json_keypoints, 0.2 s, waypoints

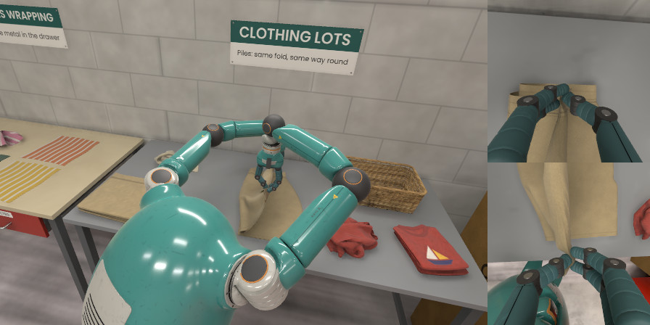R 397 40 231, -1 -1 -100, 58 -81 0, 0, tips 0 -4 145, 12 10 146, -12 9 146. L 736 296 89, 28 20 -94, 58 -81 0, 0, tips 0 -1 144, 12 -8 148, -12 -20 145. Base. Camera -234 -496 828, 59 62 -52, 74 -67 4
{"right": {"points": [397.5, 40.5, 351.0, 390.8, 48.0, 231.0, 402.4, 31.8, 231.0], "thumb": [0.0, -3.6, 145.1], "index": [11.5, 9.9, 146.1], "middle": [-11.5, 8.8, 146.0]}, "left": {"points": [702.4, 271.9, 202.0, 742.1, 287.6, 89.5, 730.4, 303.9, 89.4], "thumb": [0.0, -1.0, 144.0], "index": [11.5, -7.6, 148.4], "middle": [-11.5, -20.1, 144.6]}, "base": [0.0, 0.0, 0.000]}

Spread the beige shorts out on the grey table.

{"right": {"points": [401.3, 36.2, 348.0, 394.7, 43.7, 228.0, 406.3, 27.4, 228.0], "thumb": [0.0, 21.8, 129.0], "index": [11.5, -10.3, 136.2], "middle": [-11.5, -10.7, 136.7]}, "left": {"points": [703.0, 270.6, 201.0, 742.8, 286.3, 88.5, 731.0, 302.7, 88.4], "thumb": [0.0, -10.7, 138.9], "index": [11.5, 7.8, 141.6], "middle": [-11.5, -19.6, 144.9]}, "base": [0.0, -0.1, 0.000]}
